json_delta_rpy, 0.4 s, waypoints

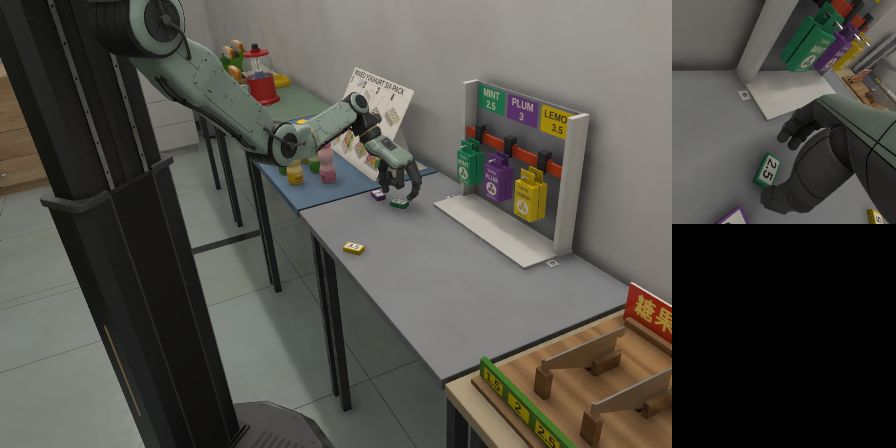R 261 606 51, 0 0 -100, 99 -16 0, 67, tips 20 13 149, 31 99 150, 8 99 150, -13 48 79. Base. Camera 807 -652 715, -45 75 -48, 88 47 -10

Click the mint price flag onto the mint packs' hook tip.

{"arm": {"position": {"x": 0.6, "y": 0.6, "z": -29.4}, "rotation": {"roll": 0.3, "pitch": 0.0, "yaw": 0.0}, "grip": 0.46, "thumb": {"thumb_x": -0.4, "thumb_y": 6.0, "thumb_z": 0.0}, "index": {"index_x": 0.0, "index_y": -7.6, "index_z": 0.0}, "middle": {"middle_x": 0.0, "middle_y": -9.1, "middle_z": 0.0}, "ring": {"ring_x": 0.0, "ring_y": 0.9, "ring_z": -0.3}}, "base": {"forward": 0.2, "left": 0.0, "turn_left": 0.0}}
